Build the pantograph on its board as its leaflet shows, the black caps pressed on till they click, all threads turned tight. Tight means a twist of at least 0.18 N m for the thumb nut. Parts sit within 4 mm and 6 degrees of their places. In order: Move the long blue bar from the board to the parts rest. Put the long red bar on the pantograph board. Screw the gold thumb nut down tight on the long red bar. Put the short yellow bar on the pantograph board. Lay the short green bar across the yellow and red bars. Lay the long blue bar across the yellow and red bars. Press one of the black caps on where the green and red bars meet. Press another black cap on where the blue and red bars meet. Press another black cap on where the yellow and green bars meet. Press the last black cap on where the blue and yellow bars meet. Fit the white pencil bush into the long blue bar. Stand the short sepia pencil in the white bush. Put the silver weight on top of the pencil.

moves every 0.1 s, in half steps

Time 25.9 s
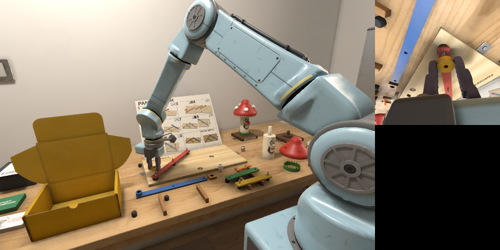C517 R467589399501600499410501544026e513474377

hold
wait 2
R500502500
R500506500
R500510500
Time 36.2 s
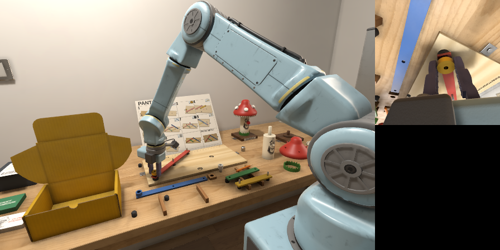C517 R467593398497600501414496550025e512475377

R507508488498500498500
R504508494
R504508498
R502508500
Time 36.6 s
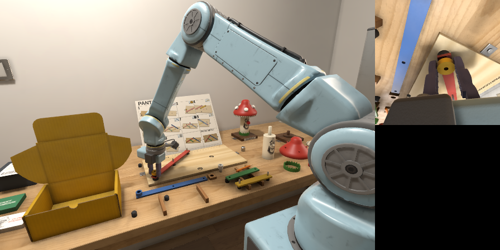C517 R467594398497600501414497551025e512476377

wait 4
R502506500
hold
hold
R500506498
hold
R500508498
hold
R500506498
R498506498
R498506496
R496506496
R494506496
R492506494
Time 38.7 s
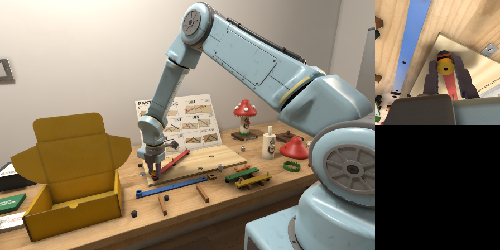C517 R467594398498600501414498552025e511476377

hold
hold
hold
R494500496500542500505
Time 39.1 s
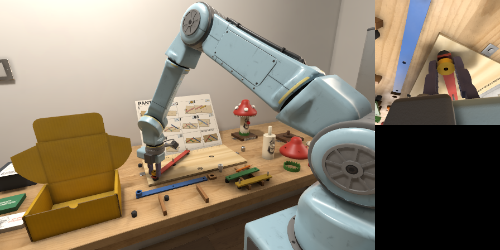C517 R467594398498600501417498555024e511476377

R490500494500586500500
R488500493500602502500
R488500495500602502500
R488500497500602500500
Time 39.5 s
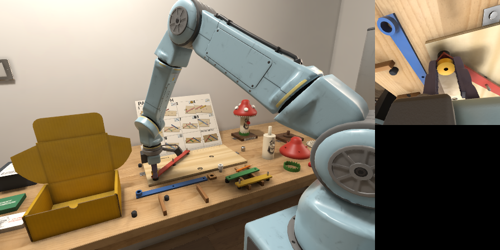C517 R465594397500600502478498598025e504475370

R488500499500602500500
R488500501500604500500
R488500503500604500500
R490500506500604500500
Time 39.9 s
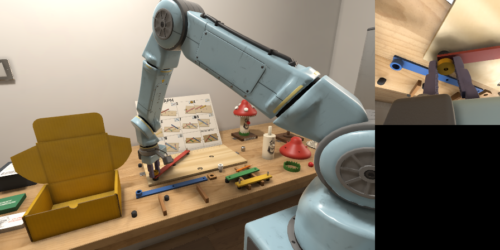C517 R463594398502600502554498584025e496476362

R492500508500602500500
R494500508500602500500
R494500510500604500500
R496500510500604500500
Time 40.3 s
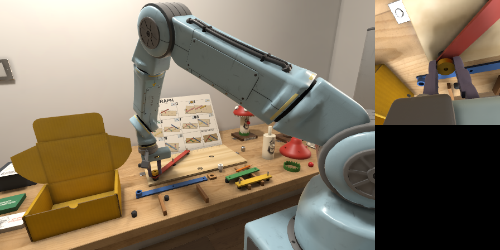C517 R462594400503600500598497522025e489479356

R498500510500604500500
R500500510500604500500
R500500506500586500510
R494496500500516504508
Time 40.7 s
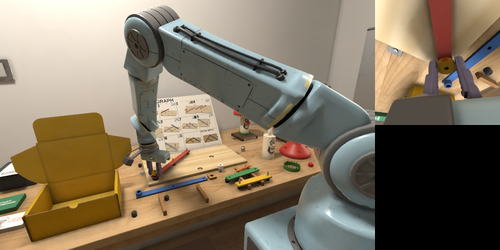C517 R461593401502600499590497457031e484483351

R492492494502438506500
R496492492502404504500
R499498486500398500500
R503500486500398500500
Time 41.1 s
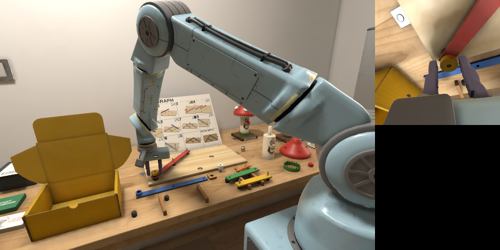C517 R460592399500600499597500526033e489479356

R507500488502398500500
R509500488502398500500
R511500488500400500500
R512500493500400500500
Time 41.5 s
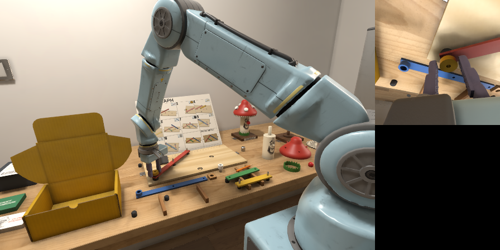C517 R462592397500600500550500587033e496476362

R512500495500400500500
R514500497500400498500
R514500501502400500500
R514500503500400500500
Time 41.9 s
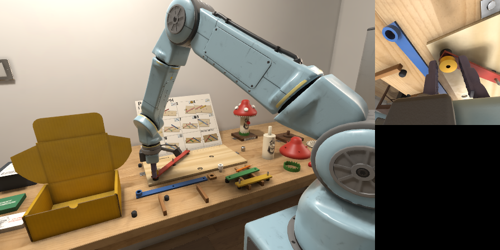C517 R465592396500600500475500597033e503474368

R514500507500400500500
R508500510500400500500
R503500512500412500490
R498500506500492500500
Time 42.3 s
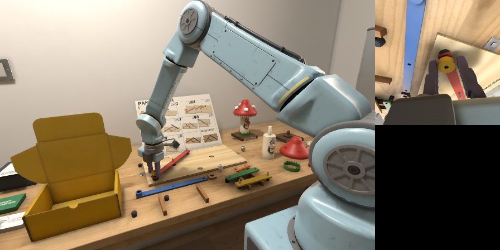C517 R467592398501600499422501563027e509475375

R492500500500574500500
R488500497500612500492
R488500497500620500500
R488500501502622500500
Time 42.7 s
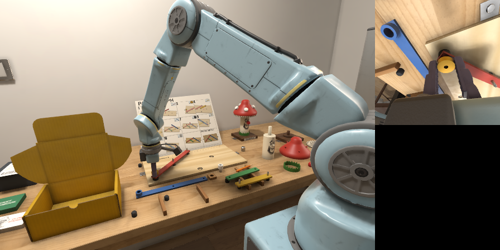C517 R464592397500600499492501600026e503475369

R488500503500618500500
R490500506500618500500
R490500506500618500504
R494500508500616500500
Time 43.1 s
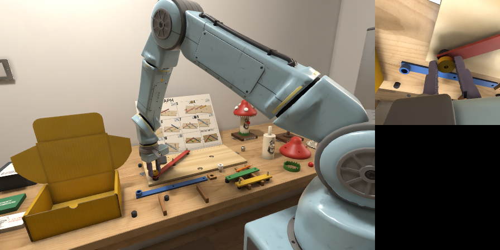C517 R462592398500600500572500569026e496476362

R496500510500616500500
R498500510498618500500
R500500510498618500500
R502500510498618500500
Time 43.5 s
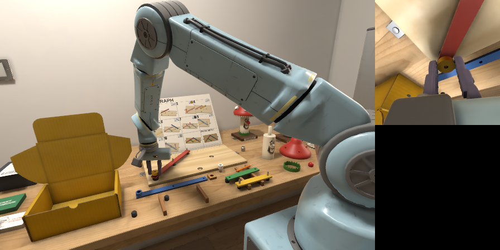C517 R461592401500600500599500487026e488479355

R504500508498608500500
R502500504500566500500
R500500500500524500500
hold
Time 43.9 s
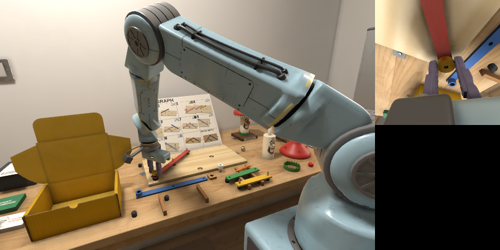C517 R462592402500600500585500448026e484482351

hold
R492500492500450500510
R489500487500400500507
R493500486500382500500
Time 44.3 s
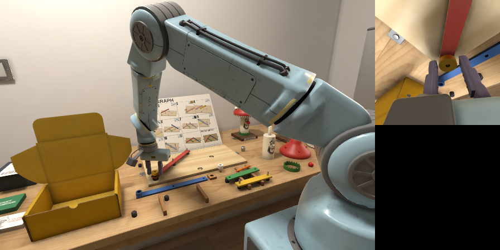C517 R460593400500600500600500493033e486480353

R501500484500382500500
R505500484500382500500
R509500486502382500500
R511500488502384500500
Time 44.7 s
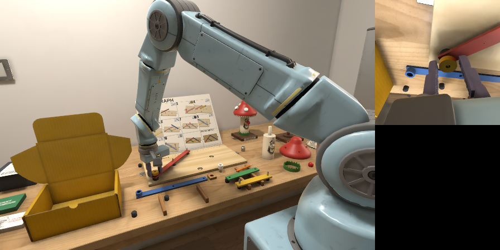C517 R462593397500600500567500574033e494477360

R512500491500386500500
R514500495500386500500
R516500499500386500500
R516498501502386500500
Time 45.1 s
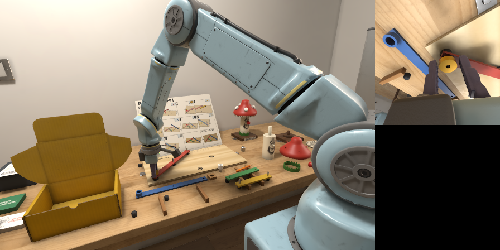C517 R465593396500600499486501599033e502475367

R516500505502386500500
R512500511500382500500
R505500514500400500489
R498500506500482500500
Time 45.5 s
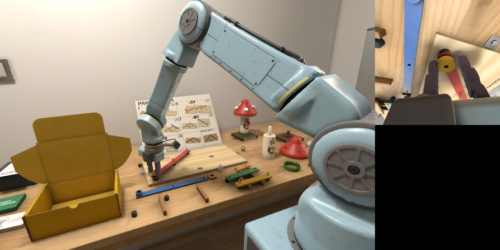C517 R467593398500600499423501564030e509475375

R492500498500570500500
R486500493500610500500
R486500495500620500493
R486500497500620500500
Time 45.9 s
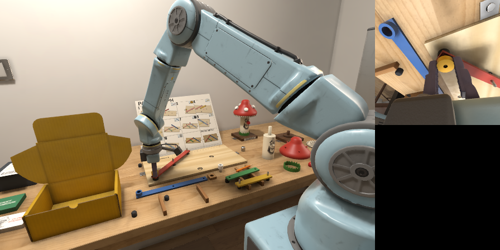C517 R465593397501600499492501600024e503475369

R486500501500620500500
R486500503500618500500
R488500505500618500500
R490500508500616500505
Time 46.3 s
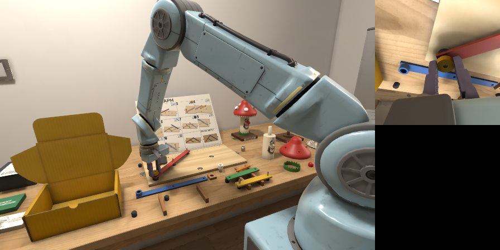C517 R462593398501600500573500569024e495476361

R492500510500616500500
R493500512500616502500
R495500512500616502500
R499500512500616500500
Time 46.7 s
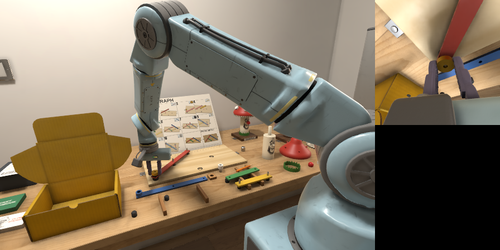C517 R461593401500600500599500487024e488479354

R500500510500600500510
R496500502500518500508
R494502494500432500500
R496500490500390500500
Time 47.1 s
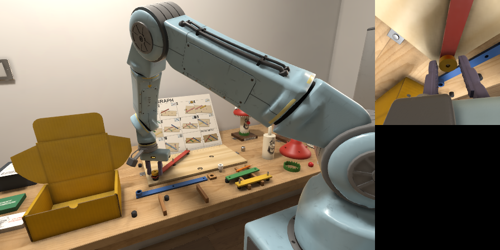C517 R460593400500600500600500493033e486481353

R501500486500382500500
R505498484500384500500
R509500486500384500500
R511500488502382500500
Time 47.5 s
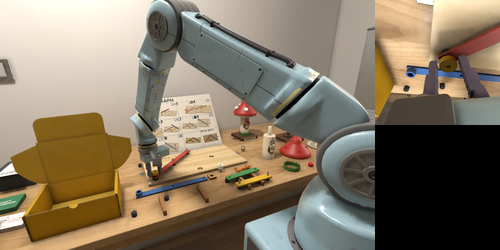C517 R462593397500600499568500573033e493477360

R512500491502384500500
R514500493500384500500
R516500499500384500500
R516500503500386500500
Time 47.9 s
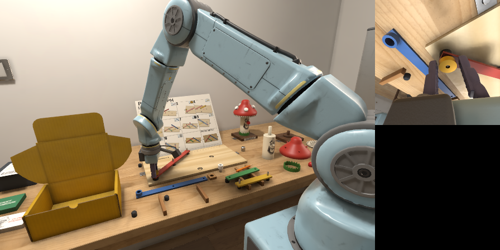C517 R465593396500600500486500599033e501475367

R516500505500386500500
R512500509500384500500
R505500512500400500489
R498500506500482500500
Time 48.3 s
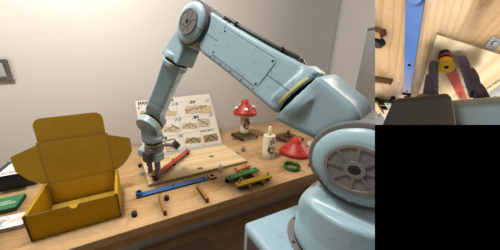C517 R467593398501600499423501563031e509476375

R492500498500570500500
R488500495500610500500
R486500497500620500492
R486500499502622500500
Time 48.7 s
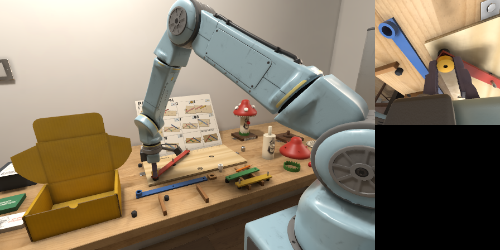C517 R465593397501600499491501600024e503475369

R486500501502622500500
R486500503500618500500
R488500505500618500500
R490500508500618502505
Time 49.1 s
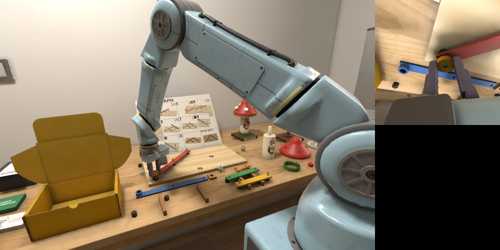C517 R462593398501600500572500569024e495476361

R492500510500618502500
R493500512500616500500
R495500512500616500500
R499500512500616500500e473516475
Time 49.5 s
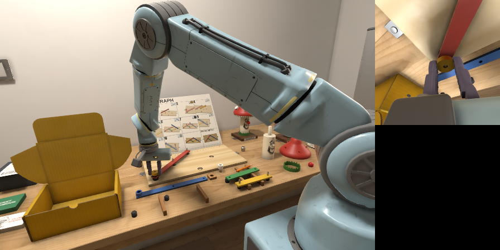C517 R461593401500600500599500487024e488480354

R501500512500606500500e477516479
R502500506500566500500e485512485
R500500502500522500500
hold
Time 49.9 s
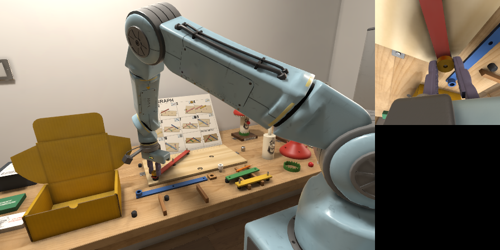C517 R462593402501600500585499448024e484482351

hold
R494500496500450500510
R488500489500400500508
R491500488500380500500
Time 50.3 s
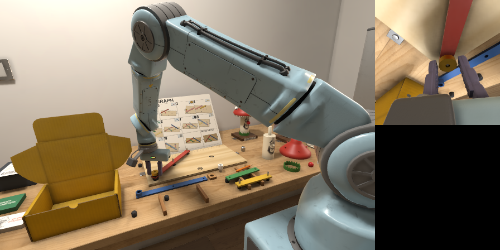C517 R460593400501600500600499494033e487480354

R501500486500382500500
R507498484500384500500
R509500486500386500500
R511500488500386500500
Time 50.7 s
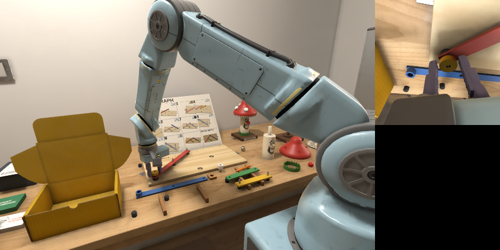C517 R462593397501600500568500573033e494477360

R512500491500384500500
R514500495500384500500
R516500499500386500500
R516500501500384500500
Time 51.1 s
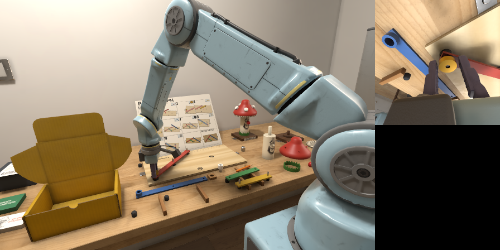C517 R465593396501600499485501599033e502475368

R514500505500386500500
R512500511500386500500
R507500512500400500490
R498500506500484502500
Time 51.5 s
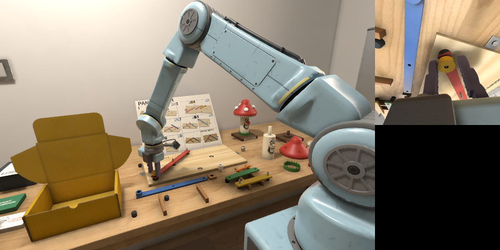C517 R467593398501600499423501564028e509476375

R492500498500570502500
R488500495500610500492
R486500497500618500500
R486500499500620500500
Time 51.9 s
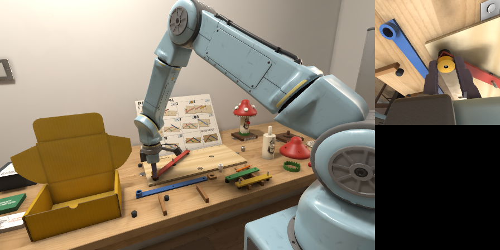C517 R465593397500600499490501600026e504475370

R488500501500620500500
R488500505500620500500
R490500508500618500500
R492500510500618500500
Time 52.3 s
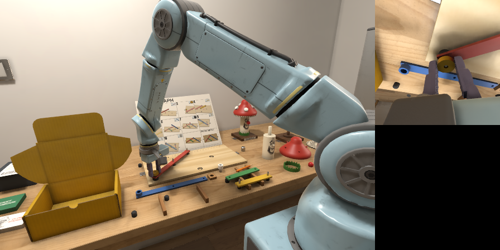C517 R462593398500600500572500569026e496476362

R494500510500618500500
R496500510498618500500
R497500512498618500500
R502500510498616500500
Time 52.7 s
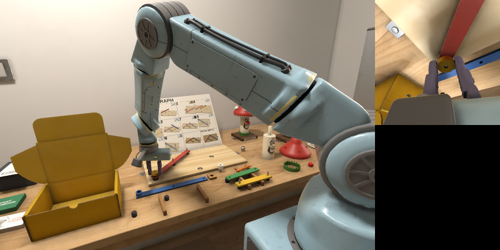C517 R461593401500600500599500487026e489479355

R502500508500600500510
R498500500500518500507
R492500492500430498500
R496500490500390498500
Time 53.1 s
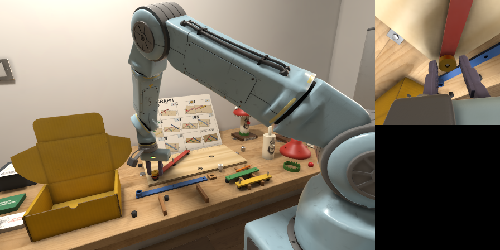C517 R460593400500600500600499493033e487480353

R499500486500384500500
R505500484500384500500
R509500486500384500500
R511500488500382500500
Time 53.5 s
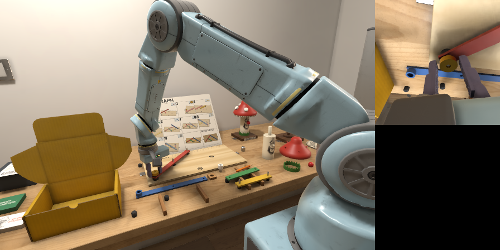C517 R462593397501600499568500574033e494477360

R512500491500382500500
R514500493500386500500
R516500499502386500500
R516500503500386500500
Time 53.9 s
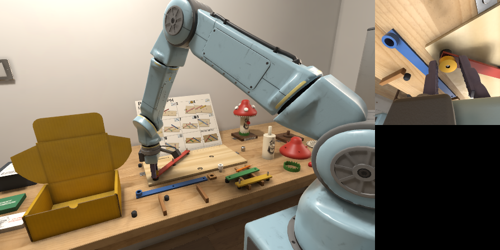C517 R465593396501600500486500599033e501475367

R514500505500384500500
R512500511500384500500
R505500512500400500489
R500500506500482500500
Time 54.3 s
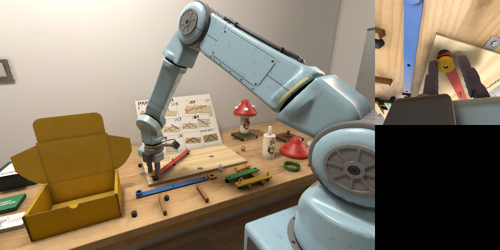C517 R467593398501600500423501564030e509476375

R494500498500570502500
R488500493500610502500
R486500495500618500495
R486500497500620500500
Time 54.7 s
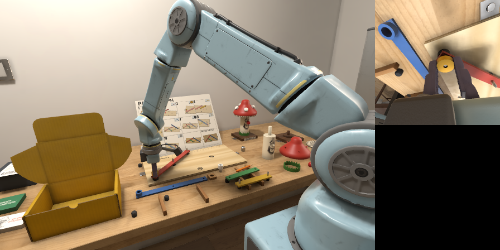C517 R465593397501600500491500600025e503475369

R486500501500620500500
R486500503500618500500
R488500505500616500500
R490500508500618500500
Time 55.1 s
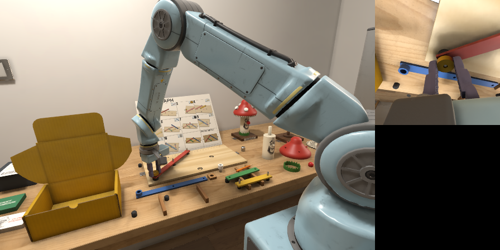C517 R462593398501600500572500569024e495476362

R492500510500616500500
R493500512500616500500
R497500512500614500500
R499500512500616500500
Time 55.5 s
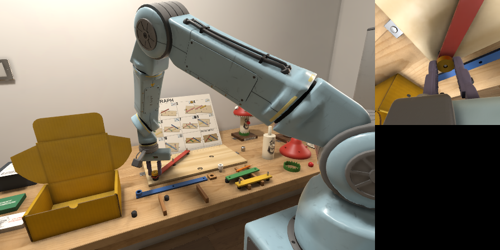C517 R461593401501600500599499488024e488480355

R501500512500610500500
R502500506500568502500
R500500502
R498500500500502500500
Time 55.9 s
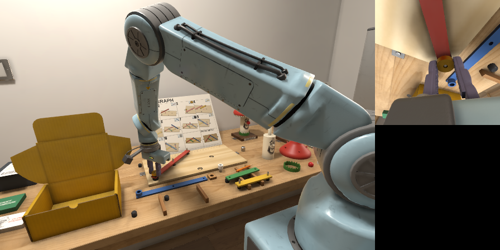C517 R462593402500600500586500448025e484482351

hold
hold
R494500496500450500510
R488500489500400500508
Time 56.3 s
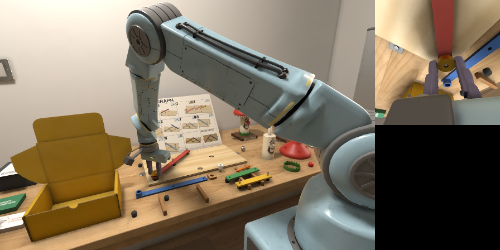C517 R461593401500600500596500472031e485482352

R493500488500382500500
R501500486500384500500
R507500484500384500500
R509500486500384500500
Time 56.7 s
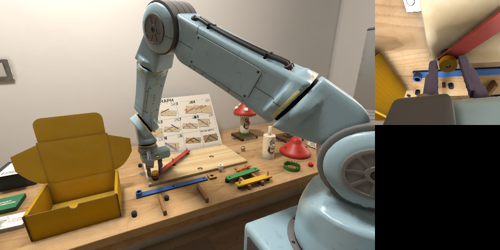C517 R461593398501600499583500556033e492478358

R511500488502384500500
R512500491502384500500
R514500495500386500500
R516500499500384500500
